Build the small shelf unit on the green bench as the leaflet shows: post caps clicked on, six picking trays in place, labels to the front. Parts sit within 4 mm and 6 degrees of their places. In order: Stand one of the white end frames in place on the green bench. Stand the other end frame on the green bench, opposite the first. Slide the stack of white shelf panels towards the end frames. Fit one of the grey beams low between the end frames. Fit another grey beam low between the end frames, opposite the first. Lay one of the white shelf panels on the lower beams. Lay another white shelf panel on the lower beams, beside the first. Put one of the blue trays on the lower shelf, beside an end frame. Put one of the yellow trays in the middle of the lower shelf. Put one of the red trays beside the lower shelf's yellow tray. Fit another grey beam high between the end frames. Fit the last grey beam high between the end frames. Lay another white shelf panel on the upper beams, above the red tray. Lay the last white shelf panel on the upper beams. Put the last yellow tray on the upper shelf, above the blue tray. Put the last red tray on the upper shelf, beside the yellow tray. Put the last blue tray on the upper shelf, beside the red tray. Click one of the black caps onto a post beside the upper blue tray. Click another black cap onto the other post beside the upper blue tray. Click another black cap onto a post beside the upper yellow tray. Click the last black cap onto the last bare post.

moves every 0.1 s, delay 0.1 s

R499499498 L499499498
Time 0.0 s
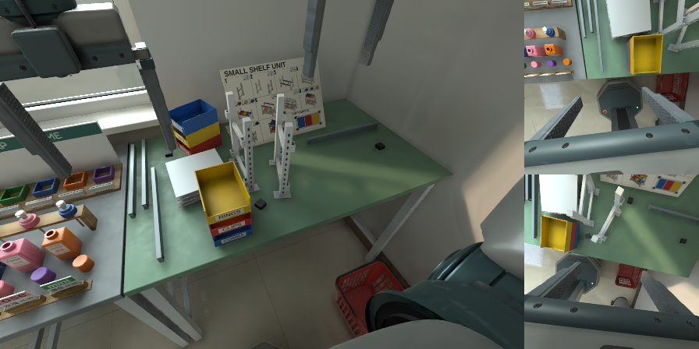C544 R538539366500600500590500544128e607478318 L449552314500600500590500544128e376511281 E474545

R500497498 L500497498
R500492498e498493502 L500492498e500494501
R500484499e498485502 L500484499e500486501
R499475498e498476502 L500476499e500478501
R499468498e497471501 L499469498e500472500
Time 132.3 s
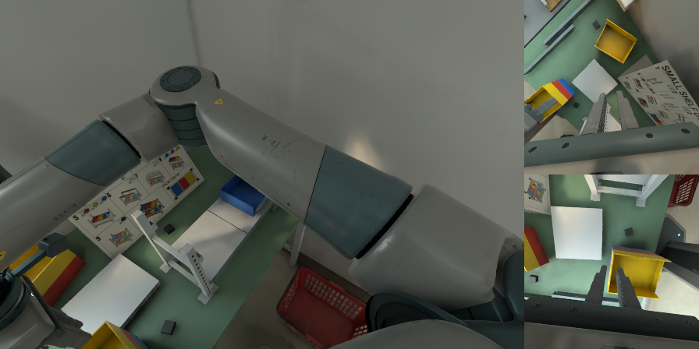C544 R417624273500600500582500443022e474541332 L380589320500600500456500590022e348520241 E474545

hold
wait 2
L502499499
R502499500 L504499500
hold
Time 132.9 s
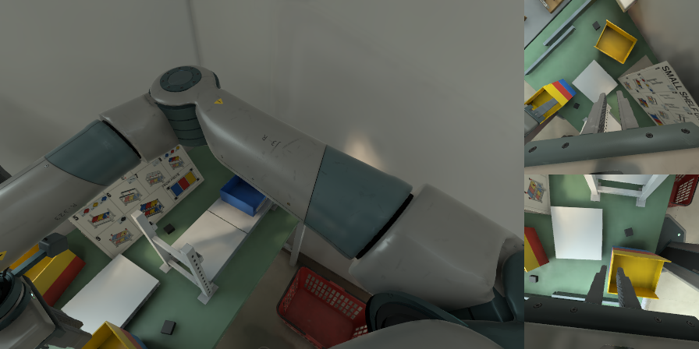C544 R417624273500600500582500443022e474541332 L380589320500600500456500590022e348520241 E474545

hold
hold
hold
R502506500
R503514501
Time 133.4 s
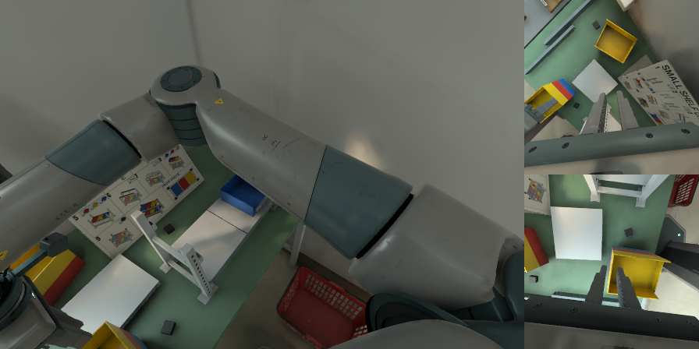C544 R417624273500600500582500443022e474541332 L381589320500600500456500590022e348520242 E474545

R503525501
R503532500
R502531500499500501500
R501525499
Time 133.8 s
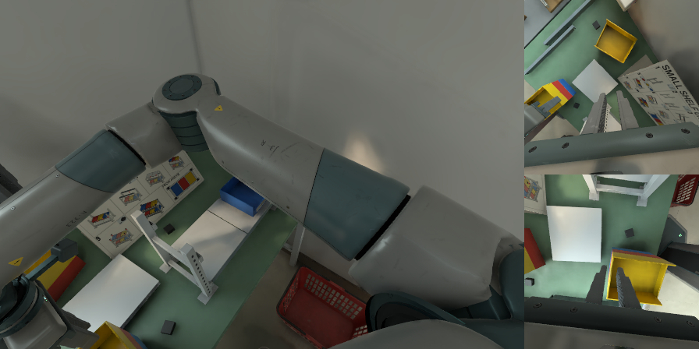C544 R417633273500600500582500443022e474546333 L381589320500600500456500590022e348520242 E474545

R501515499
hold
hold
R502500500500500500478
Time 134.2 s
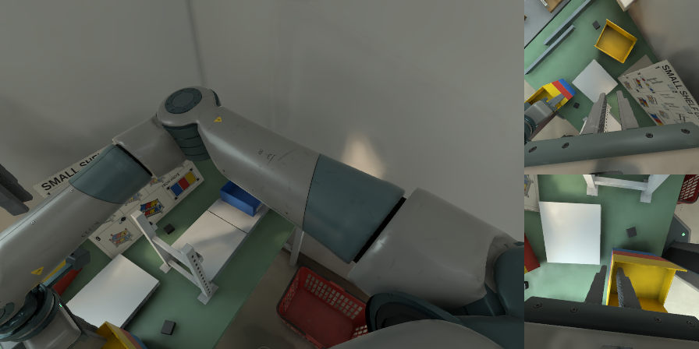C544 R417638273500600500582500443022e474549333 L381589320500600500456500590022e348520242 E474545

hold
hold
hold
R501498499
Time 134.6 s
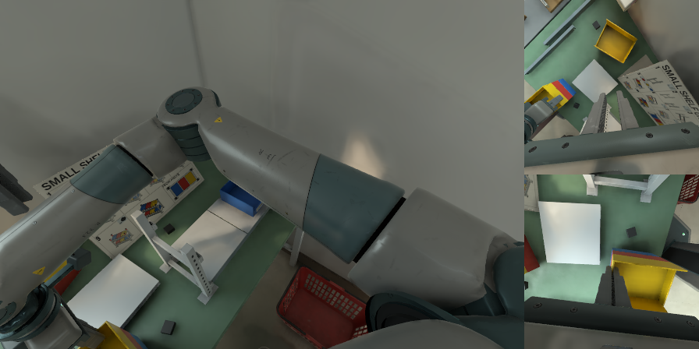C544 R417638273500600499582500443002e474549333 L381589320500600500456500590022e348520242 E474545

R501494499
R501489499
R501480499
R502475500
R502474500
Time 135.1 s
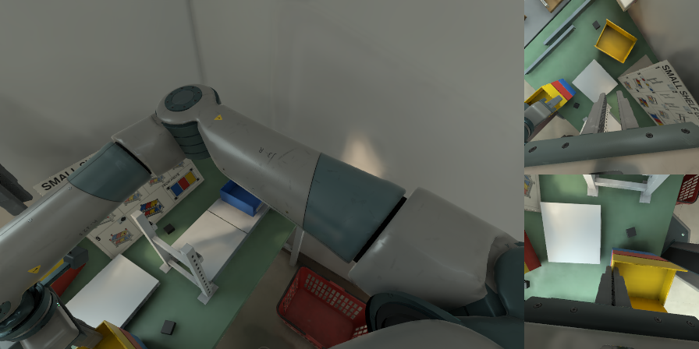C544 R417634273500600500583500443002e474546333 L381589320500600500456500590022e349520242 E474545

R501479500
R501486500
hold
hold
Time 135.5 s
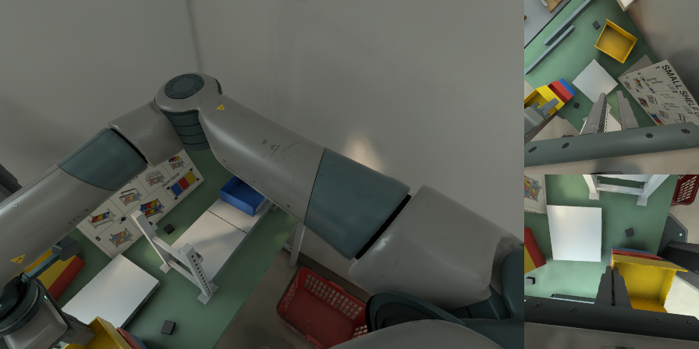C544 R417628273500600500583500443002e475543333 L381589320500600500456500590022e348520242 E474545

hold
R502499499
hold
R503496502
R505490507
R509479517
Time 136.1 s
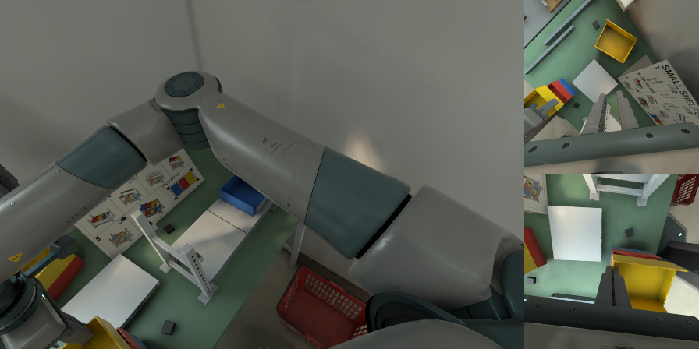C544 R417627273500600500582500443002e475542334 L381589320500600500456500590022e349520242 E474545

R514467527
R518457536
R520451542
R521450544500499499500
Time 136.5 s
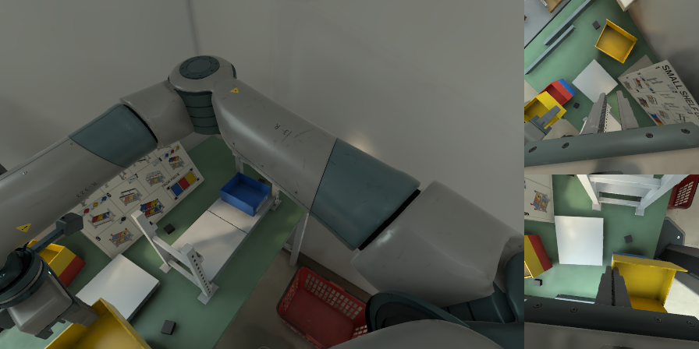C544 R421617282499600500582500443002e484535341 L381589320500600500456500590022e349520242 E474545

R521450546
R522451547
R523453548e542474521
R525457551
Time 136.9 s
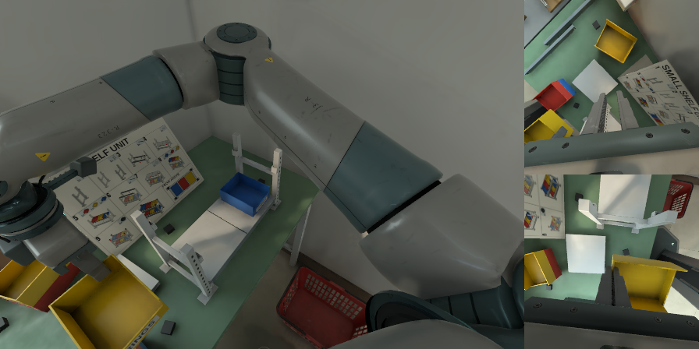C544 R427602297500600499583500444002e497527349 L381589320500600500456500590022e348520241 E474545

R526462554500499500500
R527470557
R528478560
R529487562
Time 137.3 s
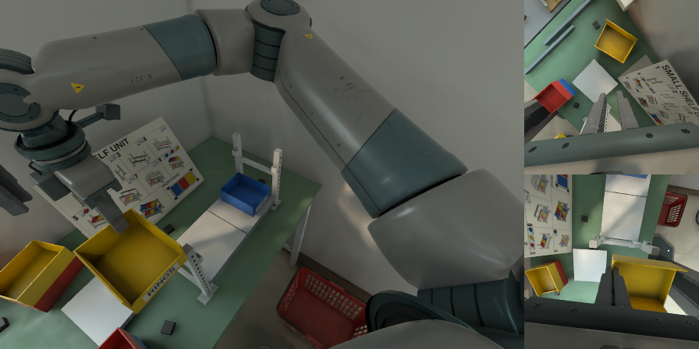C544 R434591312500600499583500445002e509522354 L381589320500600500456500590022e348520241 E474545

R529495564
R530504563
R529511563501499500500
R528520560
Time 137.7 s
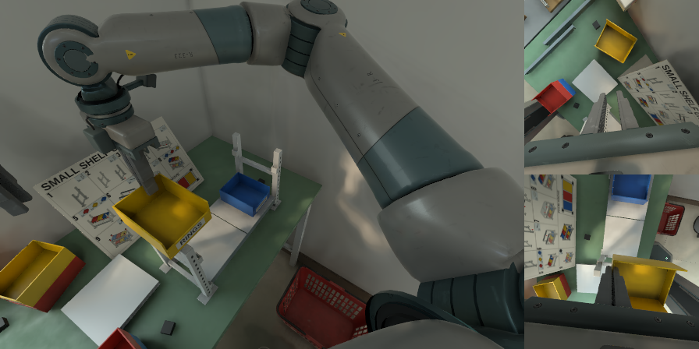C544 R444589335500600499584500445002e527526362 L380589320500600500456500590022e348520241 E474545

R526530555
R524541549e528528511
R520550542e522531509
R518556536e519535508
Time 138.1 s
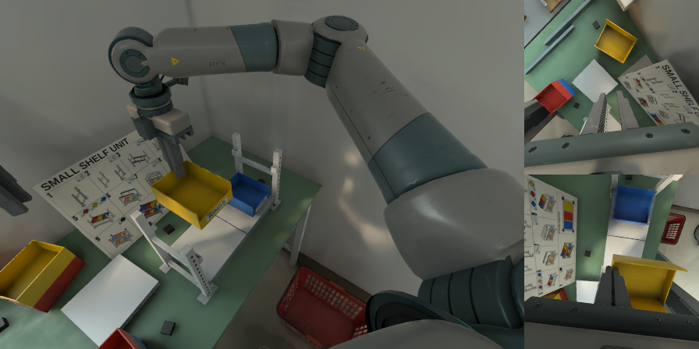C544 R451599353500600500584500446002e537534365 L380589320500600500456500590022e348520241 E474545

R517559533e514535506
R516559531500499500500
R515559530
R513552525
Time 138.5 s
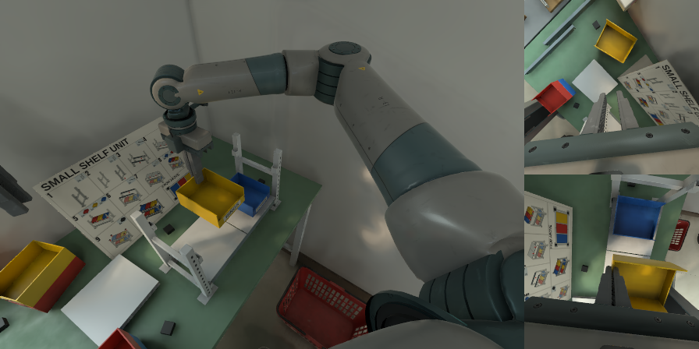C544 R456618364500600499584500446002e542545367 L380589320500600500456500590022e348520241 E474545

R509542517
R506528509
R503515503
hold
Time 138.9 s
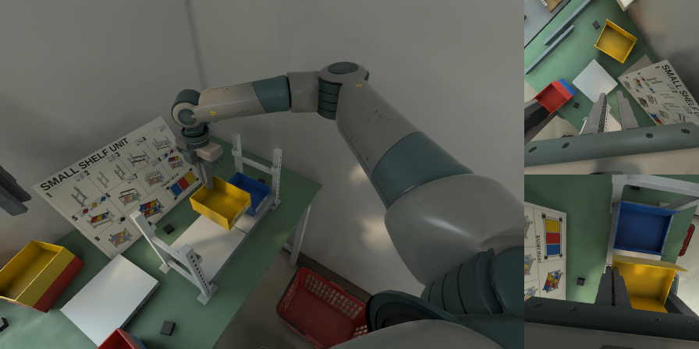C545 R459632370500600500585500447002e543552367 L380589320500600500456500590022e348520241 E474545

R501501499
hold
hold
R500504499
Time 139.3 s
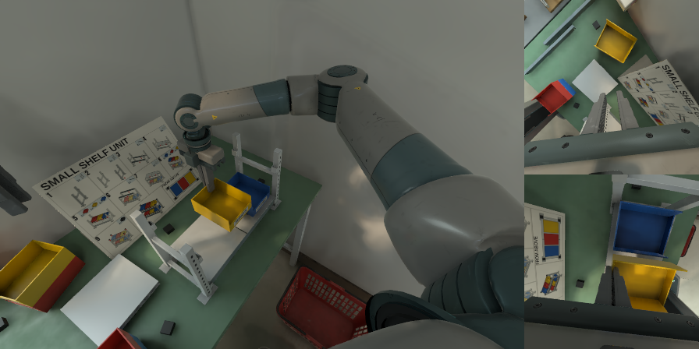C544 R459633370500600500585500447002e544552367 L380589320500600500456500590022e348520241 E474545

R500510498
R500522498
R501531499
R501535499
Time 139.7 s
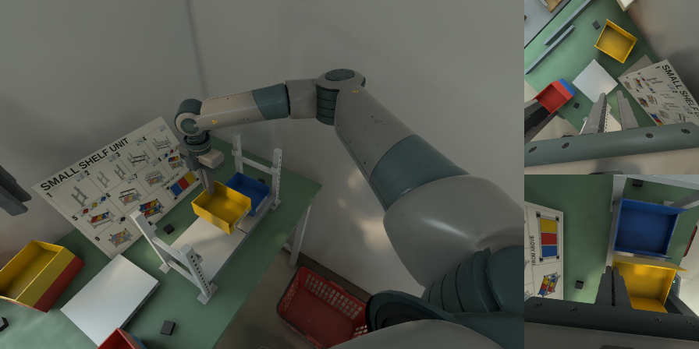C544 R459638370500600500585500447002e543555367 L380589320500600500456500590022e348520241 E474545

R501534499
R501526499
R501519499500500500520
R501510500
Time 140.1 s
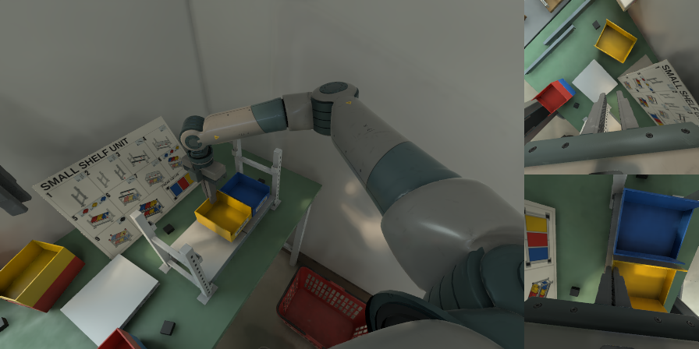C544 R459648370500600500585500447016e542561367 L380589320500600500456500590022e348520241 E474545

hold
hold
hold
hold
R501490498
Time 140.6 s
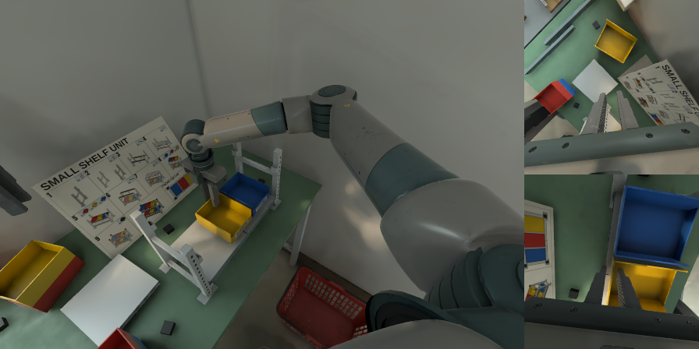C544 R459650370500600500585500447022e542562367 L380589320500600500456500590022e348520241 E474545

R501479496
R500464488500500501500
R499456476499500501500
R497456458498501502500
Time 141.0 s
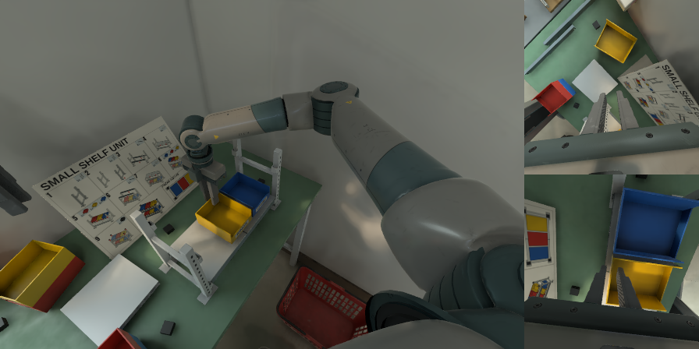C545 R458643368499600500585500447022e543557367 L380589320500600500456500590022e348520241 E474545

R495463443497501502500e494481500
R492469434496501502500e489483500
R491472430496500502500e484487499
R489472429495500502500e479488497
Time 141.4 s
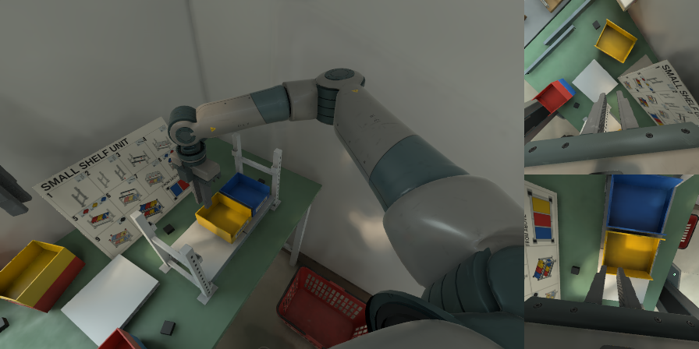C544 R456631351497600497584501446022e541551367 L380589320500600500456500590022e348521241 E474545

R487472429495500502500
R484474429495501502500
R481478429495501503500
R477485429495501503500
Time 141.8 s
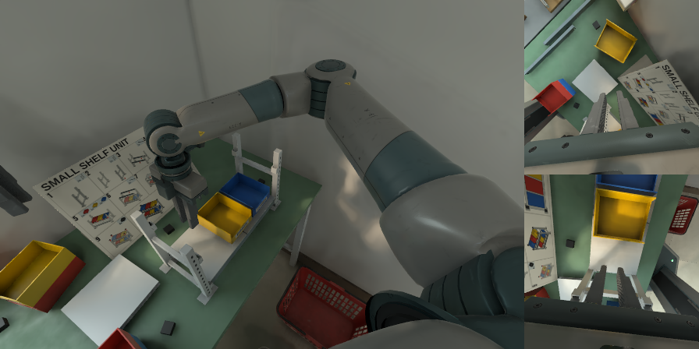C544 R451623328495600493584500445022e532548366 L380589320500600500456500590022e348520241 E474545

R473492429495500503500
R469502431495500503500
R466510433495500503500
R464518437496501503500
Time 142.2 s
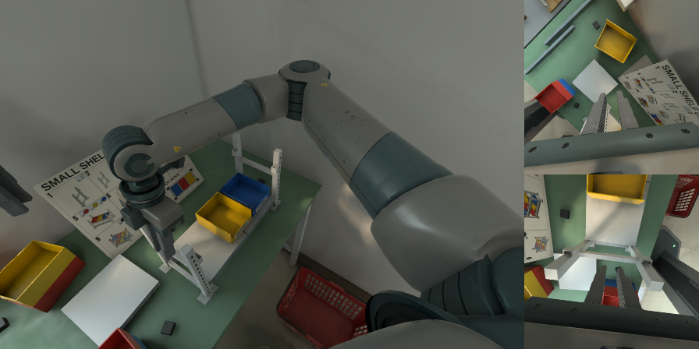C544 R442621306492599488583500445022e516550361 L380589320500600500456500590022e348520241 E474545

R462524440496501503500
R460527442496501503500e450525474
R458528444496501503500
R457526445496500503500
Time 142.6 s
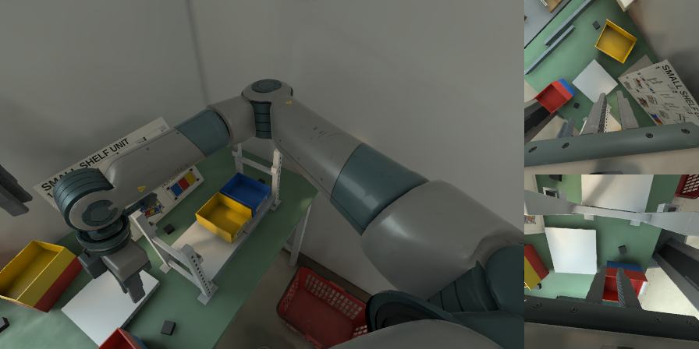C544 R430629287489598483583500444022e498558353 L380589320500600500456500590022e348520241 E474545

R457524448496500504500
R464519457
R473514467498501503500
R484507481
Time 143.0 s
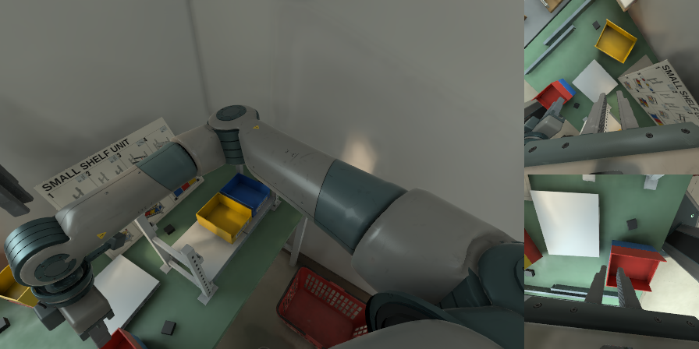C544 R417637271487597480583500444022e485565343 L381590320500600500456500590022e348521242 E474545

R493503490
hold
hold
hold
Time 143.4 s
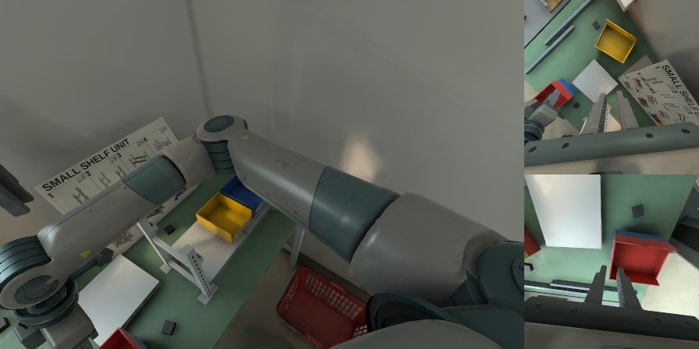C544 R413638267485597479582500443022e484566341 L381590320500600500456500590022e348521242 E474545

hold
R501506500499499500500
R501514501
R501524501
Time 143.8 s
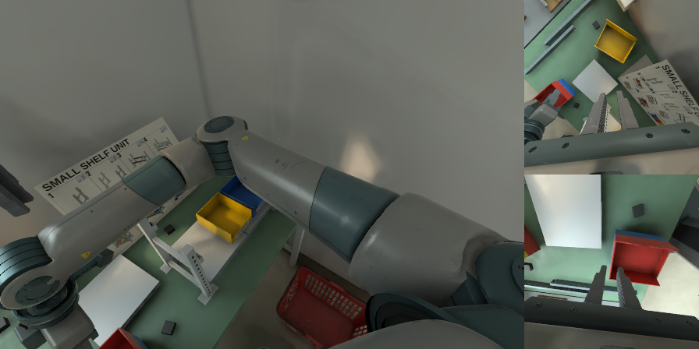C544 R413639268485597479583500444022e484566341 L381590320500600500456500590022e348521242 E474545

R502530501
R502530500
R502524500
R502515499
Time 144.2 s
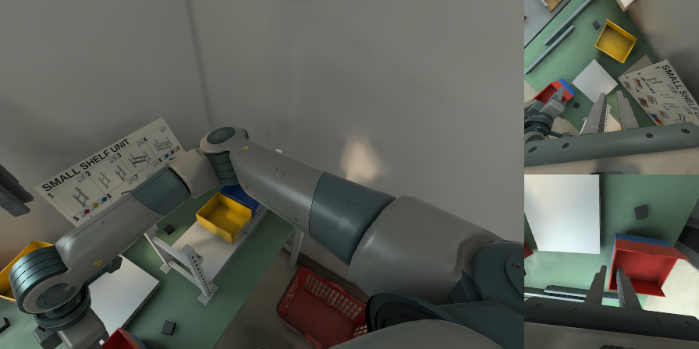C544 R413650268486597478583500444022e485574340 L381590320500600500456500590022e348521242 E474545

hold
hold
R501500500500500500478
hold
